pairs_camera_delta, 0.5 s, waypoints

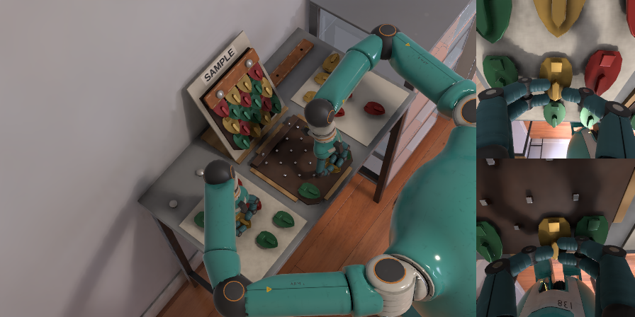R 261 24 1684, 27 58 77, 63 -71 31, 4, tips 0 -11 129, 12 10 131, -12 10 131. L 18 172 1634, 27 57 77, 64 -70 30, 14, tips 0 16 129, 12 -15 130, -12 -15 131. Base. Camera 1546, -9 -46 -88

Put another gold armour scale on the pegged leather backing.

R: position x=+0 y=-2 z=-5 rotation rx=+0.0 ry=+0.1 rz=+0.0 grip=+5 thumb thumb_x=+0 thumb_y=-3 thumb_z=+0 index index_x=+0 index_y=+3 index_z=+0 middle middle_x=+0 middle_y=+3 middle_z=+0 | L: position x=-1 y=-2 z=-2 grip=-10 thumb thumb_x=+0 thumb_y=-5 thumb_z=+0 index index_x=+0 index_y=+6 index_z=+0 middle middle_x=+0 middle_y=+7 middle_z=+0
